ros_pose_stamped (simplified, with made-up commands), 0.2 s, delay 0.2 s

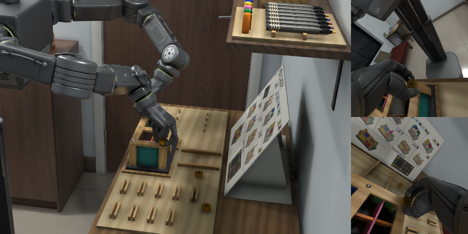R 532 -89 120, 0 0 -100, 97 -24 0, 21, tips 10 22 104, 20 56 105, 5 55 105, -8 35 48, -18 34 43. L 444 92 119, 0 -1 -100, 80 59 0, 21, tips 16 -22 104, 20 -55 106, 5 -55 105, -8 -34 48, -18 -35 43. Base. Camera 726 -1442 868, -11 89 -44, 99 14 4
right_pose: {position: {x: 0.5319, y: -0.0894, z: 0.1196}, orientation: {x: -0.788, y: -0.616, z: 0.000, w: 0.002}}
right_gripper: {position: 0.0211}
right_thumb: {thumb_x: 0.0098, thumb_y: 0.0218, thumb_z: 0.1043}
right_index: {index_x: 0.0199, index_y: 0.0562, index_z: 0.1053}
right_middle: {middle_x: 0.0046, middle_y: 0.0547, middle_z: 0.1053}
right_ring: {ring_x: -0.0080, ring_y: 0.0348, ring_z: 0.0483}
right_little: {little_x: -0.0182, little_y: 0.0337, little_z: 0.0433}
left_pose: {position: {x: 0.4435, y: 0.0918, z: 0.1192}, orientation: {x: 0.450, y: 0.893, z: -0.002, w: 0.002}}
left_gripper: {position: 0.0210}
left_thumb: {thumb_x: 0.0155, thumb_y: -0.0217, thumb_z: 0.1044}
left_index: {index_x: 0.0201, index_y: -0.0553, index_z: 0.1058}
left_middle: {middle_x: 0.0052, middle_y: -0.0553, middle_z: 0.1053}
left_ring: {ring_x: -0.0080, ring_y: -0.0342, ring_z: 0.0481}
left_little: {little_x: -0.0182, little_y: -0.0350, little_z: 0.0430}
base: {forward: 0.0000, left: 0.0000, turn_left: 0.000}

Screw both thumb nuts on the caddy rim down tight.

right_pose: {position: {x: 0.5311, y: -0.0884, z: 0.1217}, orientation: {x: -0.572, y: -0.820, z: 0.002, w: 0.000}}
right_gripper: {position: 0.0304}
right_thumb: {thumb_x: 0.0119, thumb_y: 0.0171, thumb_z: 0.1037}
right_index: {index_x: 0.0199, index_y: 0.0606, index_z: 0.1053}
right_middle: {middle_x: 0.0046, middle_y: 0.0620, middle_z: 0.1053}
right_ring: {ring_x: -0.0080, ring_y: 0.0344, ring_z: 0.0505}
right_little: {little_x: -0.0182, little_y: 0.0335, little_z: 0.0443}
left_pose: {position: {x: 0.4441, y: 0.0921, z: 0.1213}, orientation: {x: 0.148, y: 0.989, z: 0.004, w: -0.002}}
left_gripper: {position: 0.0302}
left_thumb: {thumb_x: 0.0142, thumb_y: -0.0168, thumb_z: 0.1044}
left_index: {index_x: 0.0201, index_y: -0.0611, index_z: 0.1055}
left_middle: {middle_x: 0.0053, middle_y: -0.0616, middle_z: 0.1052}
left_ring: {ring_x: -0.0080, ring_y: -0.0340, ring_z: 0.0503}
left_little: {little_x: -0.0182, little_y: -0.0340, little_z: 0.0460}
